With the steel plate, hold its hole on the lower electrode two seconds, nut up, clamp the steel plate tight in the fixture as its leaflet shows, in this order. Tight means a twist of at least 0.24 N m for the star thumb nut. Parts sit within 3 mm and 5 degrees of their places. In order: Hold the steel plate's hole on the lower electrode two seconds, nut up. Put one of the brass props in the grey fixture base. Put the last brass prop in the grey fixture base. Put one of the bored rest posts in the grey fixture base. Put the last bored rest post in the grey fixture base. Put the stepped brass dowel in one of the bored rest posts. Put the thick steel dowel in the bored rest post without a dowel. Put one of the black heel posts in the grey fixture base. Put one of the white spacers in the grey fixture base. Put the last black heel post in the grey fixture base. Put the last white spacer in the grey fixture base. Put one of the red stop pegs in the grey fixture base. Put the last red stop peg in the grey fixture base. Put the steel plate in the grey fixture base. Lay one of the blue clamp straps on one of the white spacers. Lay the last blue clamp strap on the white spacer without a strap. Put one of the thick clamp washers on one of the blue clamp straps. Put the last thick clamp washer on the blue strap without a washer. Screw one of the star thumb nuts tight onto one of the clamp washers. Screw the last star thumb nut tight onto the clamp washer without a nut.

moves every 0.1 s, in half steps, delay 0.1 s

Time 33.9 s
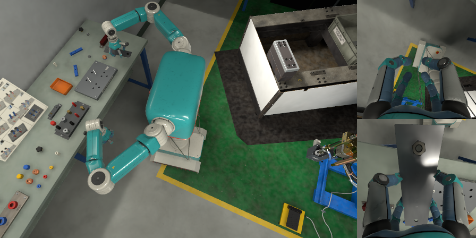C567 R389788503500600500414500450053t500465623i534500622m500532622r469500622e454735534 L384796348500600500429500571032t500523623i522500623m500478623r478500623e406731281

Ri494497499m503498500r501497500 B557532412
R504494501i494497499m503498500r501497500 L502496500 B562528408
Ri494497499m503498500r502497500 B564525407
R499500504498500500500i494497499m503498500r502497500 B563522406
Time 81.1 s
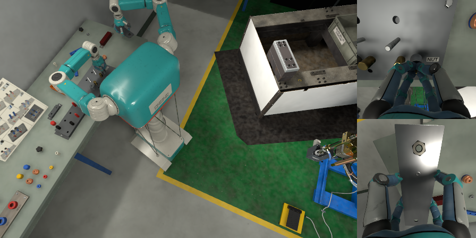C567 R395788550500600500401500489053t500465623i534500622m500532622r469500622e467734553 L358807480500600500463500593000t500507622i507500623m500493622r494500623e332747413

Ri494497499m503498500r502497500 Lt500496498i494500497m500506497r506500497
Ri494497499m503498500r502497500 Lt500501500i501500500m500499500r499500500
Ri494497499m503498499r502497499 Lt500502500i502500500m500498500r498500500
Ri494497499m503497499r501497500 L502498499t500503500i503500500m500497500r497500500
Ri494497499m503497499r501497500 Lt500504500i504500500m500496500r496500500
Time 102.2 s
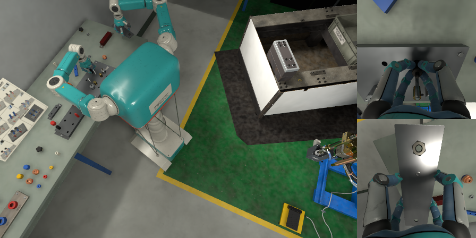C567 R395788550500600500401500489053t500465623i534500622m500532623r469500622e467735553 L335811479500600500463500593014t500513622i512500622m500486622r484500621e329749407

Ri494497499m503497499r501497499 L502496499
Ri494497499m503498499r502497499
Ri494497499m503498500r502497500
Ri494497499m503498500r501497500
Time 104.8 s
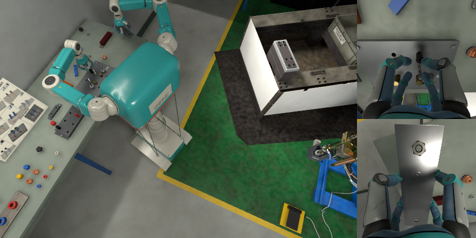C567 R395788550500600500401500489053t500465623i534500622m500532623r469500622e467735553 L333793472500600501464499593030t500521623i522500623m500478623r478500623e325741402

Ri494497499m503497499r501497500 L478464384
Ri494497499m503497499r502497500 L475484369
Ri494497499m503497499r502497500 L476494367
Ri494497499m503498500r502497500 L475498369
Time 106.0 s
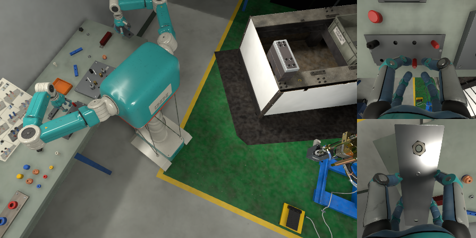C567 R395788550500600500401500489053t500465623i534500622m500532622r469500622e467735553 L316791385500600500464500593029t500521623i521500623m500478623r478500623e334726320

Ri494497499m503498500r502497500 L473504368
Ri494497499m503498500r501497500 L473506368
Ri494497499m503497500r501497500 L475510371500500502500
Ri494497499m503497500r501497500 L475518371e565462470
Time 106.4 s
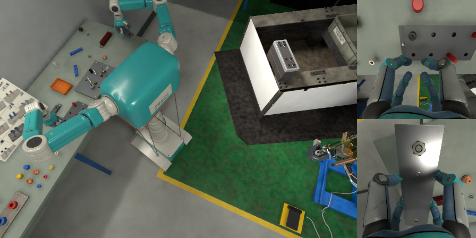C567 R395788550500600500401500489053t500465623i534500622m500532623r469500622e467735553 L311793360500600500464500593029t500521623i521500623m500478623r478500623e352713307

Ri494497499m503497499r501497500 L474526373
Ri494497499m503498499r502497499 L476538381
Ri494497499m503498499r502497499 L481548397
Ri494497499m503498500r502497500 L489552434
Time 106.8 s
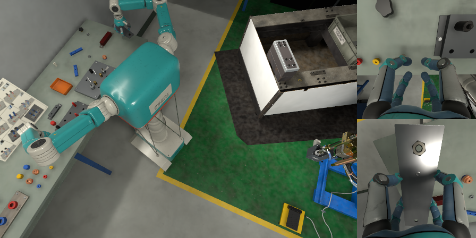C567 R395788550500600500401500489053t500465623i534500622m500532622r469500622e467735553 L306803332500600500464500593029t500521623i521500623m500478623r478500623e359710304

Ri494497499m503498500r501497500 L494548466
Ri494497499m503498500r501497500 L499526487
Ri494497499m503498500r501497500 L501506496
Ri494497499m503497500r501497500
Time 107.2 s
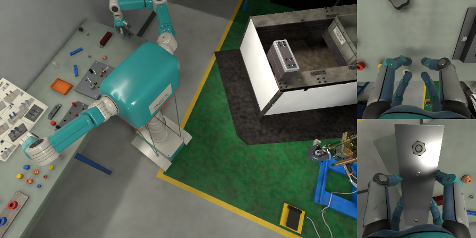C567 R395788550500600500401500489053t500465623i534500622m500532623r469500622e467735553 L305809330500600500464500593029t500521623i521500623m500478623r478500623e356712304

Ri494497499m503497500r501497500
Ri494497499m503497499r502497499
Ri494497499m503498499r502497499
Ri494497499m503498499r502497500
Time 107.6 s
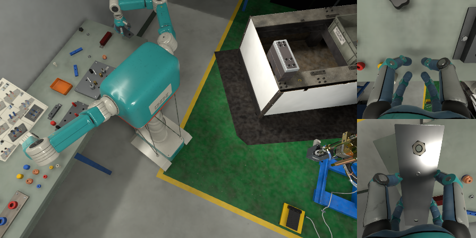C567 R395788550500600500401500489053t500465623i534500622m500532622r469500622e467735553 L305809330500600500464500593029t500521623i521500623m500478623r478500623e356712304

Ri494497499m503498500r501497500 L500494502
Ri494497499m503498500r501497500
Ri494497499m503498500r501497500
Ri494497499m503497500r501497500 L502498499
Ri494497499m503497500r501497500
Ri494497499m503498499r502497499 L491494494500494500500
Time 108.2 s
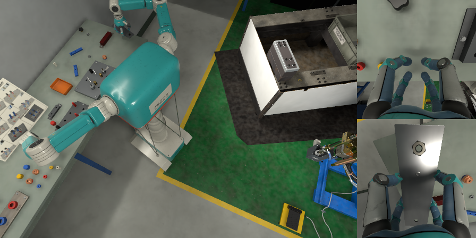C567 R395788550500600500401500489053t500465623i534500622m500532623r469500622e467735553 L305809330500600500464500593029t500521623i521500623m500478623r478500623e356712304

Ri494497499m503498499r502497499 L474490490500486500500
Ri494497499m503498499r502497500 L462494485500482500500
Ri494497499m503498500r501497500 L460500485500482500500
Ri494497499m503498500r501497500 L472502489500486500500
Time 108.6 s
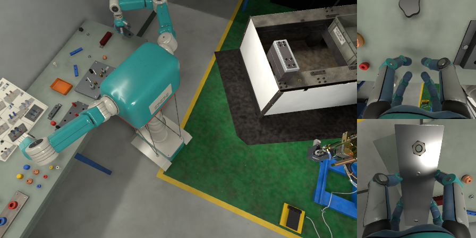C567 R395788550500600500401500489053t500465623i534500622m500532622r469500622e467735553 L299808328500600500454500589029t500521623i521500623m500478623r478500623e353714305

Ri494497499m503498500r501497500
Ri494497499m503497500r501497500
Ri494497499m503497500r501497500 L502496499
Ri494497499m503498500r502497500 L500496498
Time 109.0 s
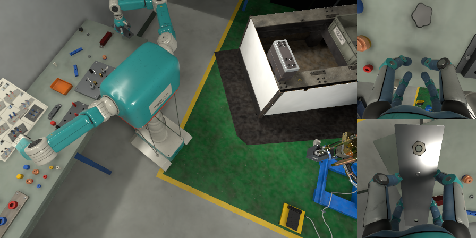C567 R395788550500600500401500489053t500465623i534500622m500532623r469500622e467735553 L296809327500600500451500587029t500521623i521500623m500478623r478500623e352715305

Ri494497499m503498499r502497499
Ri494497499m503498499r502497499
Ri494497499m503498499r501497500 L500496498
Ri494497499m503498500r501497500
Ri494497499m503498500r501497500
Ri494497499m503498500r502497500
Ri494497499m503498500r502497500
Ri494497499m503498500r502497500 B499500502
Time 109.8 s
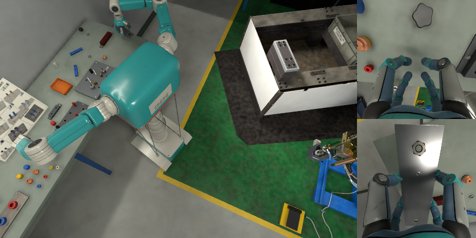C567 R395788550500600500401500489053t500465623i534500622m500532622r469500622e467735553 L296809326500600500451500587029t500521623i521500623m500478623r478500623e352715305

Ri494497499m503497500r501497500 B496500514
Ri494497499m503497499r501497499 B492500531
Ri494497499m503497499r501497499 L506496493 B489500541
R501494496i494497499m503498499r502497499 B489502539
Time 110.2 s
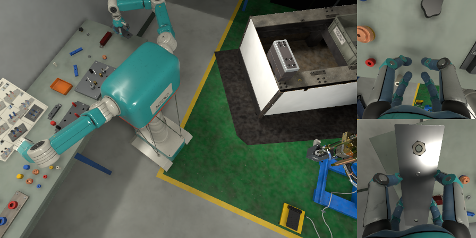C567 R390788546500600500401500483053t500465623i534500622m500532622r469500622e460735553 L304808317500600500446500584029t500521623i521500623m500478623r478500623e363715298

Ri494497499m503498500r501497500 B493503528
Ri494497499m503498500r501497500
R501498502i494497499m503498500r501497500 L497498503
Ri494497499m503498500r502497500
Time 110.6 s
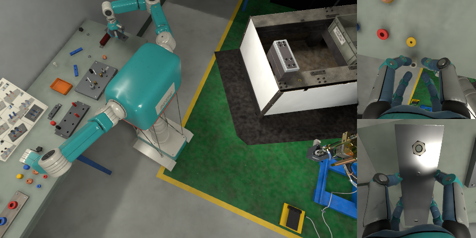C567 R383788542500600500403500477053t500465623i534500622m500532622r469500622e455735552 L312809308500600500441500581029t500521623i521500623m500478623r478500623e370715293

Ri494497499m503498499r502497500
Ri494497499m503498499r501497500
Ri494497499m503498499r501497500
Ri494497499m503498500r501497500
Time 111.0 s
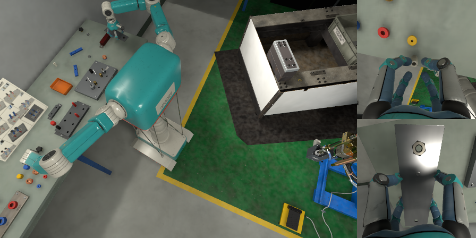C567 R384788541500600500403500477053t500465623i534500622m500532622r469500622e455735552 L312809307500600500441500581029t500521623i521500623m500478623r478500623e370715293

Ri494497499m503498500r501497500
Ri494497499m503498500r501497500
Ri494497499m503498500r502497500
Ri494497499m503498500r502497500 L503500497 B500500500
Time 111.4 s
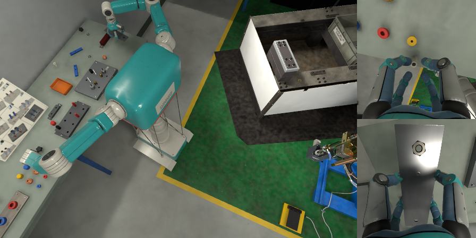C567 R384788541500600500403500477053t500465623i534500622m500532622r469500622e455735552 L312809307500600500441500581029t500521623i521500623m500478623r478500623e370715293

Ri494497499m503498500r502497500 L511504490
Ri494497499m503498500r501497500 L511512488
Ri494497499m503497499r501497499 L508518492
Ri494497499m503497499r501497499 L503522497
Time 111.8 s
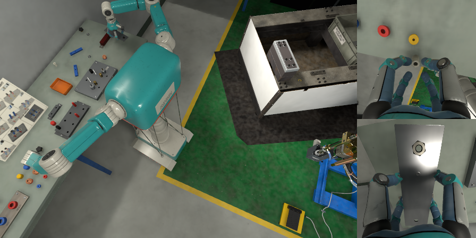C567 R384788541500600500403500477053t500465623i534500622m500532622r469500622e455735552 L314812306500600500441500581029t500521623i521500623m500478623r478500623e370715293

Ri494497499m503497499r502497499 L500524500
Ri494497499m503498500r502497500 L500520500
Ri494497499m503499500r501497500 L500512498
Ri494497499m503499500r501497500 L502506499t500495500i495500500m500505500r508500500
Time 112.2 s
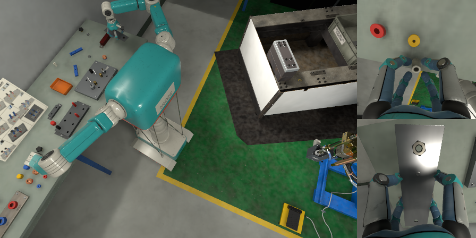C567 R384788541500600500403500477053t500465623i534500622m500532622r469500622e455735552 L314816306500600500441500581029t500521623i521500623m500478623r478500623e368717293

Ri494497499m503498500r501497500 Lr510500500
Ri494497499m503498500r501497500 Lt500495500i495500500m500505500r507500500
Ri494497499m503498500r501497500 L500498500t500495500i494500500m500505500r505500500
Ri494497499m503498500r502497500 Lt500495500i494500500m500505500r503500500
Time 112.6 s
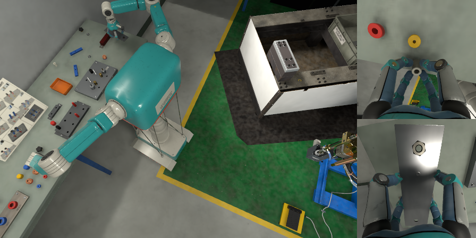C567 R384788541500600500403500477053t500465623i534500622m500532622r469500622e455735552 L314817306500600500441500581020t500516623i517500623m500483623r486500623e368718294

Ri494497499m503498500r502497500 Lt500497499i495500498m500505498r505500498
Ri494497499m503497500r502497500 Lt500493496i488500494m500511494r512500494
Ri494497499m503497499r501497500 Lt500488493i482500489m500517490r518500489
Ri494497499m503497499r501497500
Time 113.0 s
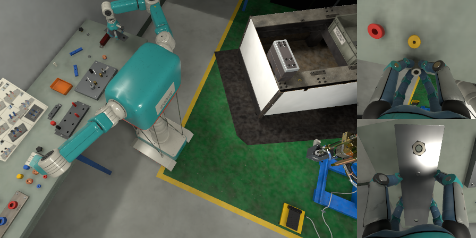C567 R384788541500600500403500477053t500465623i534500622m500532623r469500622e455735552 L314817306500600500441500581013t500513623i514500623m500487622r488500622e368718294

Ri494497499m503498499r501497499 L502484500t500492496i487500493m500510495r512500494
Ri494497499m503498500r502497500 L503464505500502500500r512500494
Ri494497499m503498500r502497500 L505444522500506500500
Ri494497499m503498500r502497500 L507430547500508500500
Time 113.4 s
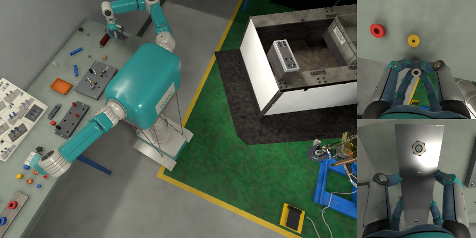C567 R384788541500600500403500477053t500465623i534500622m500532622r469500622e455735552 L314812307500600500442500581013t500513623i514500623m500487622r488500622e370715293

Ri494497499m503498499r502497499 L511430576500510500500
Ri494497499m503498499r502497499 L515440602500512500500
Ri494497499m503498500r501497500 L518454615500512500500
Ri494497499m503498500r501497500 L519466620500510498500
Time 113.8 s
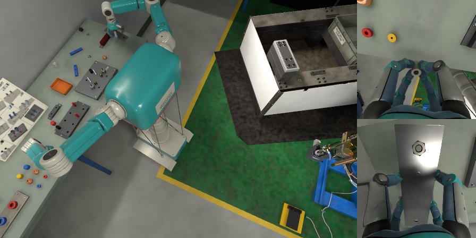C567 R384788541500600500403500477053t500465622i534500622m500532622r469500622e455735552 L317799326500600500449500586013t500513623i514500623m500487622r488500622e371713294

Ri494497499m503498500r501497500 L518474623500510498500
Ri494497499m503498500r501497500 L520480624500512500500
Ri494497499m503498500r501497500 L520484626502512500500
Ri494497499m503497500r502497500 L520486626502512500500
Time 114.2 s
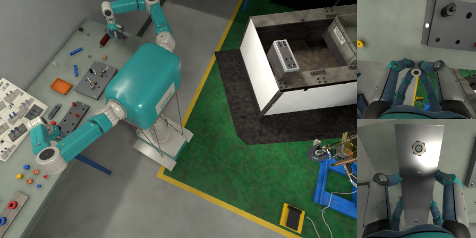C567 R384788541500600500403500477053t500465623i534500622m500532622r469500622e455735552 L321795353500600499456501590013t500513623i514500623m500487622r488500622e359721299

Ri494497499m503497499r502497499 L520490626500512500500e418546561
Ri494497499m503497499r502497499 L520494626500512500500e416544579
Ri494497499m503498499r501497499 L520496626500512500500e422540587
Ri494497499m503498500r501497500 L520496624502512499500e430542599
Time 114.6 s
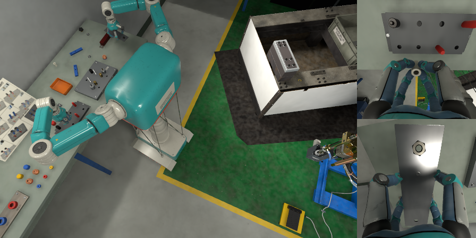C567 R384788541500600500403500477053t500465623i534500622m500531622r469500622e455735552 L325793381500600500464500593013t500513623i514500623m500487622r488500622e341731315

Ri494497499m503498500r501497500 L520496624502512500500e438540607
Ri494497499m503498500r501497500 L520496626502512500500e447530619
R502498499i494497499m503498500r501497500 L520498626500512500500
Ri494497499m503498500r502497500 L520496626500512500500
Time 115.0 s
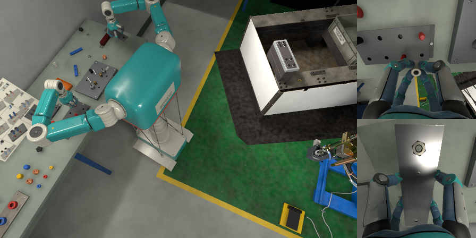C567 R384788541500600500403500477053t500465623i534500622m500532622r469500622e455735552 L329794413500600500474500597013t500513623i514500623m500487622r488500622e329738341

Ri494497499m503498500r502497500 L520496626500512500500
Ri494497499m503498499r502497500 L520496624502512500500
Ri494497499m503497499r501497500 L521496620501512502500t500492495i486501492r514501492
Ri494497499m503497499r501497500 L520496618501510502500t500490494i484501491m500512493r515501491
